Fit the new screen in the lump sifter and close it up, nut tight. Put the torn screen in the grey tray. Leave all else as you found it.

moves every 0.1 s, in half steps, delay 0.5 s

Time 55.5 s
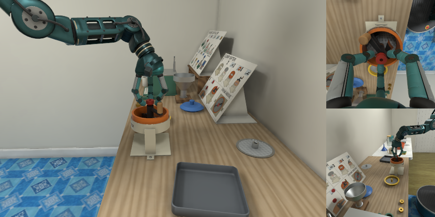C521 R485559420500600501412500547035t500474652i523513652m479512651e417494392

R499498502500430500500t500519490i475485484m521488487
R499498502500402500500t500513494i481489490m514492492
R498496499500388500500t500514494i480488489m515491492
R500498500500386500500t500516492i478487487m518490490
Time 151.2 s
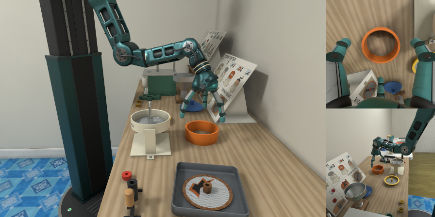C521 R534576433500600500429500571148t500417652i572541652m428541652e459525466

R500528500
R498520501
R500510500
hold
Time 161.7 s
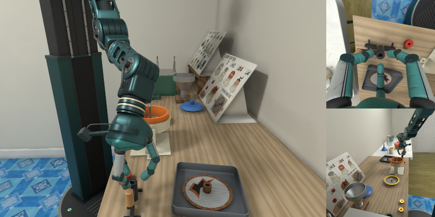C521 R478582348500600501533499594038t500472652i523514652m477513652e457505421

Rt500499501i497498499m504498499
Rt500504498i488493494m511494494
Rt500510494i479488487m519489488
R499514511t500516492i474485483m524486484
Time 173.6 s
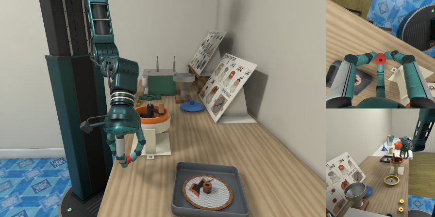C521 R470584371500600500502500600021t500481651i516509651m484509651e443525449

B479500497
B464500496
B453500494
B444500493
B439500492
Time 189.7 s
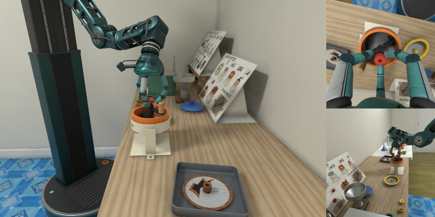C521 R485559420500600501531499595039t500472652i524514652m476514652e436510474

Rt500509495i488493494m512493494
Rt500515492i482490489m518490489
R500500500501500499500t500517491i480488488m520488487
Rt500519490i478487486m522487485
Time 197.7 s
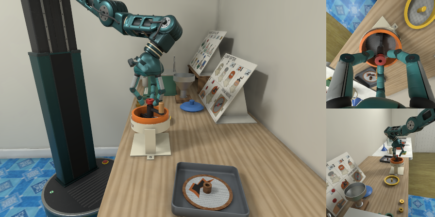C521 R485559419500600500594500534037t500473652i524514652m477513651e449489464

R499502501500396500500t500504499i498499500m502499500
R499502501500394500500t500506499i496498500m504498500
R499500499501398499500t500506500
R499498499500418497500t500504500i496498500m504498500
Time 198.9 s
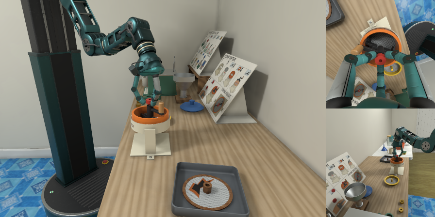C521 R485559419500600500446500584026t500479653i518511652m481511652e427516476

R501498501499606501500t500519490
R501498501499606501500i479487486
R500498500501602501500t500515493i483490490m517490490
R500498500501584501500t500505498i494497497m506497497
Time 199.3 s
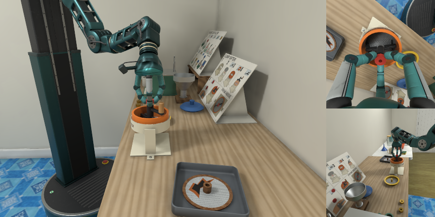C521 R485559419500600500504500600021t500481652i516509651m484510651e433512475

R499498501501558501500t500499500i501500500m499500500
R499498501501512501500t500499500
R499498501500468500500t500498500i501501500m499501500
R500498503500430500500t500498500i501501500m499501500
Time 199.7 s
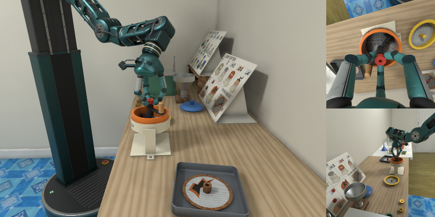C521 R485559419500600500573500569021t500481651i516509651m484509651e443501469

R500500503500406500500t500495500i504502500m496502500
R499500501500396500500t500495500i505503500m495503500
R499500499500396500500t500495500i505503501m495503501
R499500499500396500500
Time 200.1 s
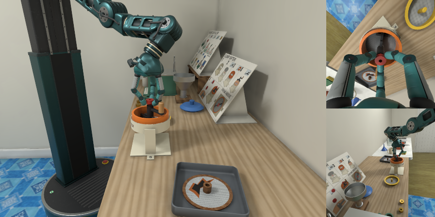C521 R485559419500600500594500535025t500479652i518510651m482510651e449490464

R499502499500396500500t500502501i499500501m501499501
R497502500500396500500t500504500i497498500m504498500
R499500501500398500500t500504500i496498500
R499500499500418497500t500505500i496498500m504497500
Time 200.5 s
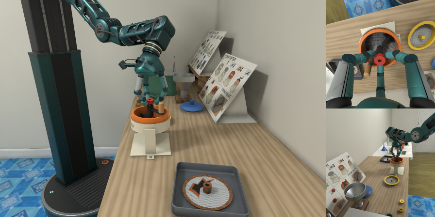C521 R485559420500600501556500583033t500474652i521512651m479512651e441504471

R499500499500444497500t500505500i497498500m504498500
R499500499500488500500i497498500
R500500500500532500500t500505498i493496497m507496497
R500500503500570500500t500511495i486492493m515491492
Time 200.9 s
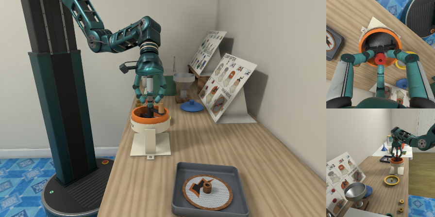C521 R485559420499600501483499599035t500474653i522513652m478513653e431514476

R500502503500594500500t500514493i482490490m519489489
R501500501500604500500t500515493i482490490
R500500500500606503500t500516492i480489489m520488488
R500500500500606503500t500518491i478487487m522487486
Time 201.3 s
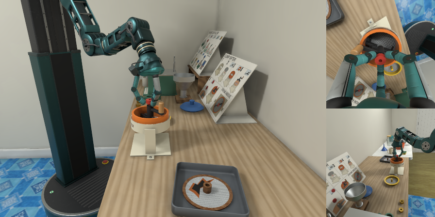C521 R485559419500600500446500584026t500479653i518511652m482511653e426516476

R501498501499604501500t500519490i477487486m524486485
R500498500499604501500
R500498500500602500500t500515493i483490490m518489489
R500498500500584500500t500505498i494496497m506496497
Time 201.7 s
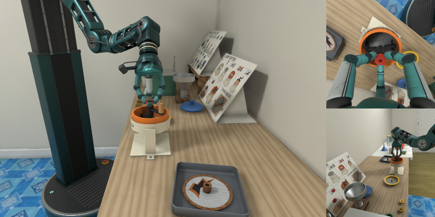C521 R485559419500600501505499600021t500480652i516509651m484509651e433512475

R499498501501558501500t500499500i501500500m499500500
R499498501501512501500t500499500m499501500
R499500501500468500500t500498500i501501500m499501500
R500500500500428500500t500498500i501501500m499501500
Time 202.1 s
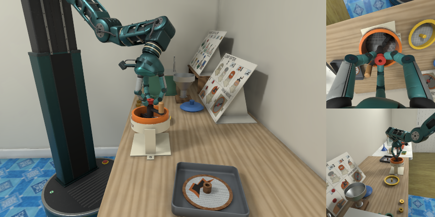C521 R485559419500600500573500569021t500481652i516509651m484509651e443501469

R500500500500406500500t500494500i505503500m495503500
R499500501500398500500t500493500i507504500m494503500
R499500501500396500500t500495500i505503500
R500500500500394500500i503502501
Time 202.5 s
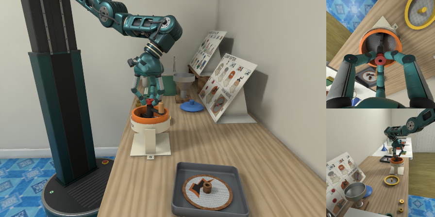C521 R485559419499600500594500534025t500479652i517510652m482510652e449489464

R499500499501396499500t500502501i499499501m502499501
R497502500501396499500t500508501i497498501m503498501
R497500500499400499500t500504500i496498500m504498500
R499500499499418499500t500506500i495497500m505497500
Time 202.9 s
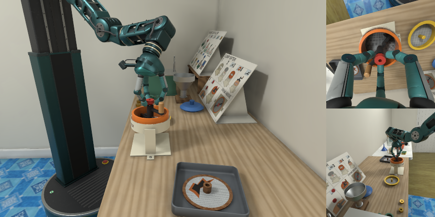C521 R485559420499600501557500582034t500473652i521512652m478513652e441504471

R499500499499440499500t500504500i495497500m505497500
R500500500500466500500t500504498i496498498m504498498
Rt500510495i489493494m512493494
Rt500517491i481489488m519489488
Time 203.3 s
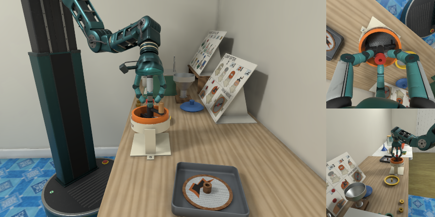C521 R485559420499600501483499599036t500474653i523513653m477513653e431514476

R500500500t500521490i477486485m523486485
R500498500500504500500t500521490
R500498500500522500500
R499498501500544500500
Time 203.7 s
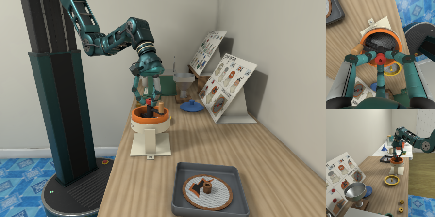C521 R485559419499600500441500581026t500479653i518511653m482511653e426517476

R499498501500572500500
R500500503500594500500
R500500503500604500500
R500498503499604501500
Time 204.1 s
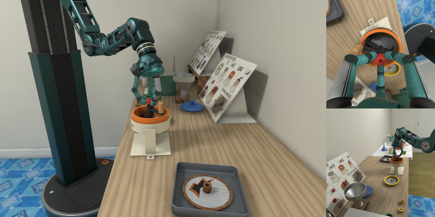C521 R485559419499600500441500581022t500481652i517510651m484510651e426516476

R500498503500604503500
R501498501501604501500
R501498501501606501500
R499498501500602500500t500515493i483490490m517490490
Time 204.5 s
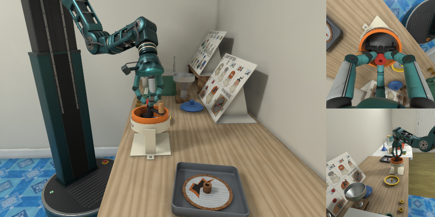C521 R485559419500600501486499599021t500481652i516509651m484510651e431514476

R499498501500584500500t500505498i494496497m506496497
R500498500501556501500t500499500i501500500m499500500
R499498501501512501500t500499500
R499498501500468500500t500498500i501501500m499501500
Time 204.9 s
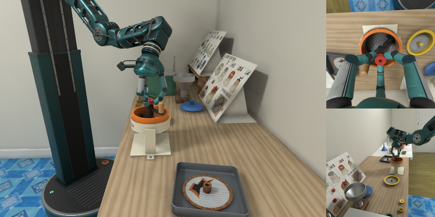C521 R485559419500600500558500581021t500481652i516509651m484510651e441504471

R500500503500430500500t500498500i501501500m499501500
R501500501500406500500t500495500i504502500m496502500
R500500500500396500500t500495500i505503500m495503500
R497500500500396500500t500496500i505503501m496503501
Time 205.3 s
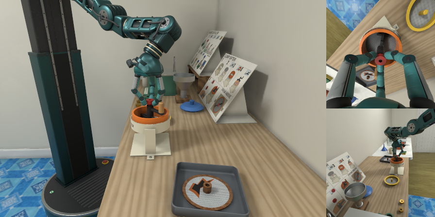C521 R485559419500600500594500534024t500480652i517510651m482510651e449490464

R497502500500396500500
R497502500500396500500t500502500i499500501m501499501
R499500499500396500500t500504500i497498500m504498500
R500500500500400500500t500504500i496498500
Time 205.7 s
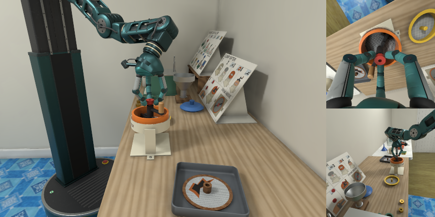C521 R485559420500600500571500570029t500476652i519511651m480511652e444501469

R500500500499416499500t500504500i496498500m505497500
R499500499500444497500t500504500i496498500m504498500
R499500499501488499500t500500501i499500500m501500500
R499500501500532500500t500506498i493496497m507496497
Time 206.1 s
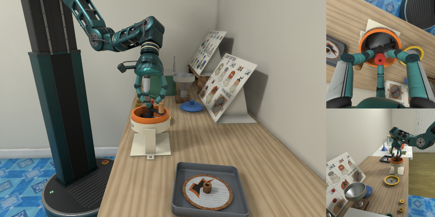C521 R485559420499600501503499600038t500473652i524514652m476514652e433512475

R499502501500570500500t500513494i484491492m516491491
R501502501501594501500
R500500500501604501500t500514494i485491492m516491491
R500500500499606501500t500515493i483490490m518490490
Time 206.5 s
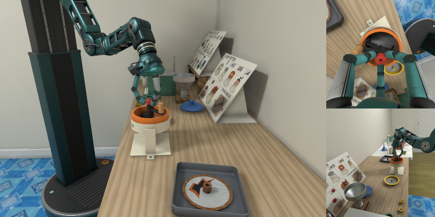C521 R485559419500600500446500584027t500478652i519511652m482511652e426516476

R500500500499604501500t500517491i481489488m520488488
R500500500499604501500t500519490i478487486m523487486
R500498500499604501500t500520490i477487486m524486485
R500498500500602500500t500515493i483490490m518489489
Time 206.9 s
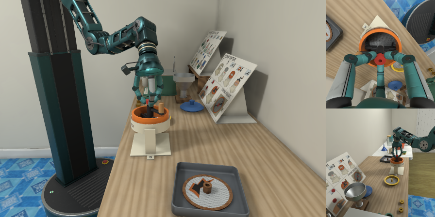C521 R485559420500600501476499597022t500479652i516510651m484509651e431514476

R500498500501584501500t500505498i494496497m506496497
R499498501501556501500t500499500i501500500m499500500
R499498501500510500500t500499500i501501500m499501500
R499498501500468500500t500498500i501501500m499501500
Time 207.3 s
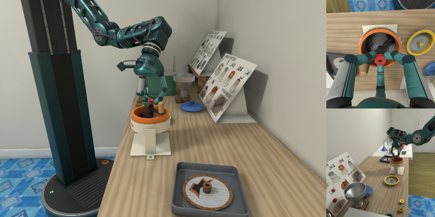C521 R485560419500600500558500581021t500480651i516509651m484509651e441504471

R499500501500430500500t500498500i501501500m498501500
R500500500501406499500t500495500i504502500m496503500
R499502501500398500500t500495500i505503500m495503500
R500500500500396500500i505503501
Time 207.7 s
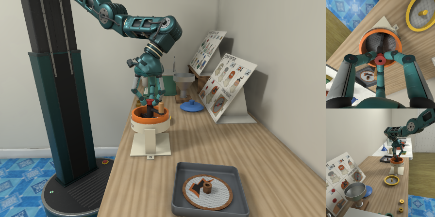C521 R485559419499600500594500534023t500479652i517510651m483510652e449489464

R500500500500396500500
R499500499500396500500t500502501i499500501m501499501
R497502500499396499500t500504501i497498501m503498501
R497500500500400497500i496498500
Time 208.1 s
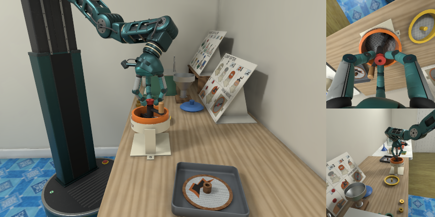C521 R485559420500600501571499570029t500476652i519511651m480511652e443501469

R497500500500416500500t500506500i496497500m504497500
R499500499500442500500t500502499i499499499m501499499
R500502500500488500500t500507497i492495496m508495496
R500502500501534499500t500513494i484491492m517490492
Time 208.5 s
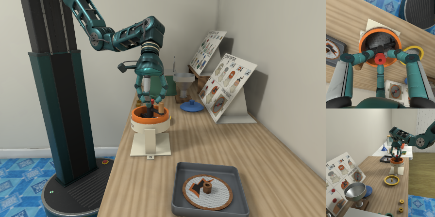C521 R485559420499600501503499600037t500473652i523514652m477514652e433512475

R501500501500570500500t500520490i476486486m524486486
R500498503500592500500t500520490i477486486m524486486
R500500500499604501500
R500500500499606501500
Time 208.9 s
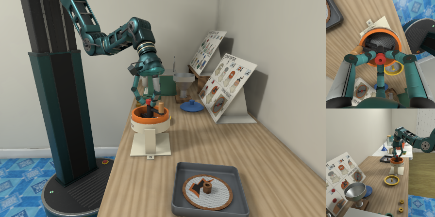C521 R485559420499600500449500586028t500478653i520511652m480511653e427516476

R500498500499606501500
R500498500499606501500m523487485
R500498500501606501500
R500498500501600501500t500515493i483490490m518490490
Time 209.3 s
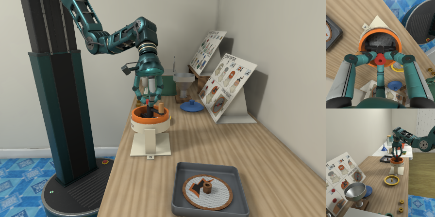C521 R485560420500600501485499599021t500480652i516509651m484509651e430514476

R500498500500582500500t500505498i494496497m506496497
R499498501499560501500t500499500i501500500m499500500
R499498501500534500500t500499500
Rt500498500i501501500m499501500
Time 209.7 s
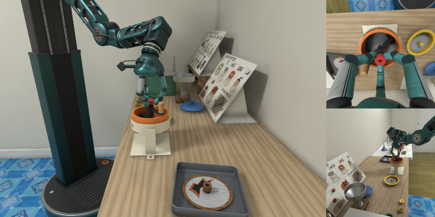C521 R485560419500600500559500581021t500481651i516509651m484509651e441504471

Rt500498500i502501500m499501500
Rt500495500i505503500m496502500
Rt500495500i505503501m495503500
Ri505503501m495503500
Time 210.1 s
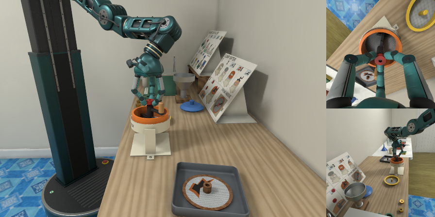C521 R485559419500600500594500533023t500480652i517510651m483510651e449490464

R500500500500496500500t500498500
R501500499500478500500m498501501
R501500499500456500500
R501502501500428500500m498501501
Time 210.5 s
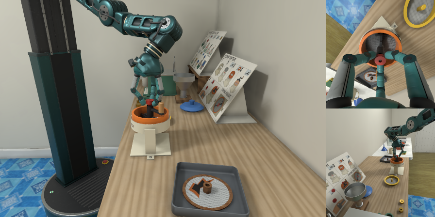C521 R485559420500600500596500528029t500476652i519511651m480511652e450488463

R500502503500408500500
R499500501500398500500
R497500500500396500500
R497500500500396500500
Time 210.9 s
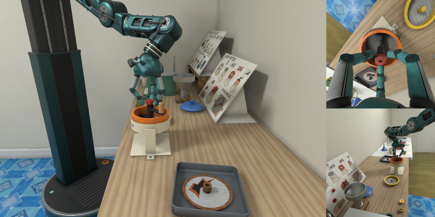C521 R485559419500600500594500534037t500473652i523514652m477513652e449490464

R497500500500396500500t500502501i498499501m503498500
R499500499500396500500t500504501i497498501m505497500
R500502500499398499500t500504500i496498500
R499500499499416499500t500506500i495497500m505497500
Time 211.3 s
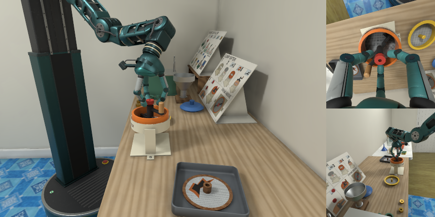C521 R485559420500600501557499582039t500472652i524514652m475514653e441504471

R499500499500444500500t500501499i498499499m501499499
R500500500501490499500t500506498i492495497m508496497
R499502501501532499500t500514494i483490491m517490491
R499502501500570500500t500519491i477487486m523487487
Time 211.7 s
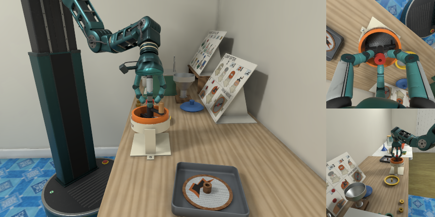C521 R485559420499600501484499599036t500474653i523513653m477513653e431514476

R501500501500594500500i479488487
R501500501499604501500t500518491i479488487m522487487
R500500500500604503500t500520490i477486485m523486485
R500500500500604503500
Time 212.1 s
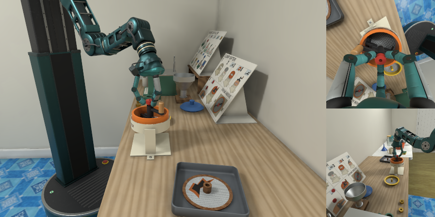C521 R485559419499600500447500585026t500478652i519511652m482511652e427516476

R500500500499604501500
R500500500499606501500
R499500501500602500500t500515493i482489490m518489490
R499498501500584500500t500505498i494496497m506496497
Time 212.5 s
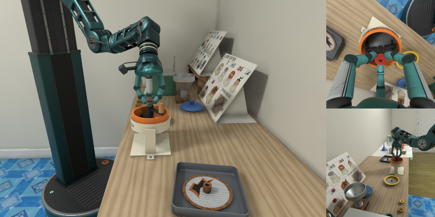C521 R485560419500600500505499600021t500480651i516509651m484509651e433512475

R499498501501556501500t500499500i501500500m499500500
R500500500501510501500t500499500
R499500501500468500500t500498500i501501500m499501500
R500500503500430500500t500498500i501501500m499501500
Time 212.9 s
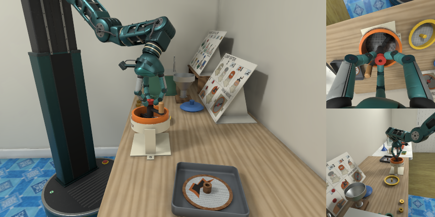C521 R485560419500600500573500569021t500481651i516509651m484509651e444500469

R501500501501406499500t500495500i505503500m496502500
R500500500500396500500t500494500m495503500
R499500499499396499500i505503500
R497500500500396500500i503502501
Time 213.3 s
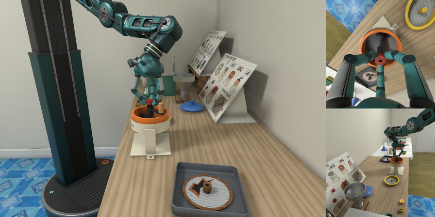C521 R485560419499600500594500535025t500479652i518510652m482510652e449489464

R497500500500396500500t500502501i499499501m501499501
R497500500500394500500t500506501i497498501m503498501
R500500500499398499500t500504500i496498500
R499500499499418499500t500506500i495497500m505497500
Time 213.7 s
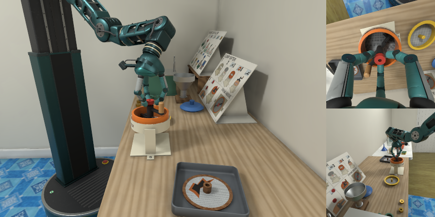C521 R485559420500600501564499577031t500475652i520512652m480512652e441504471

R499500499501444499500t500501499i499499499m501499499
R499502499501488499500t500507498i493496497m508496497
R500502500500532500500t500514494i484491491m516491491
R500502503500570500500t500521490i476486485m524486485
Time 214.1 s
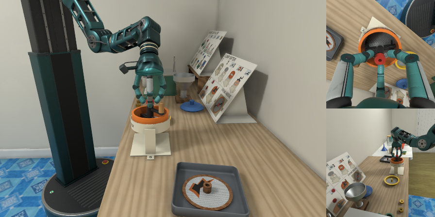C521 R485559420499600501493499600037t500473652i523513653m477513652e431514476

R500500503500594500500t500520490i476486485m524486485
R501500501500604500500i477487486
R501500501500606503500t500520490
R501498501500606503500
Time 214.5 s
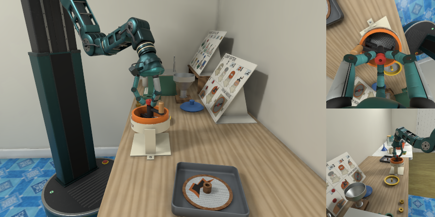C521 R485559419500600500446500584026t500478652i518511652m481511652e426516476

R501498501499606501500
R500498500499606501500
R500498500501602501500t500515493i483490490m517490490
R500498500501584501500t500505498i494496497m506496497
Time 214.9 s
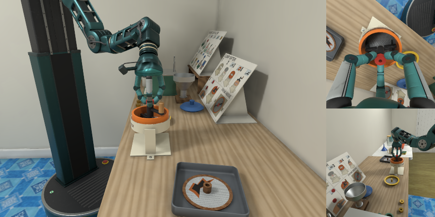C521 R485560419500600501504499600021t500480652i516509651m484509651e433513475

R499498501501556501500t500499500i501500500m499500500
R499498501500512500500t500499500
R499500501500468500500t500498500i501501500m499501500
R500500503500430500500t500498500i501501500m499501500
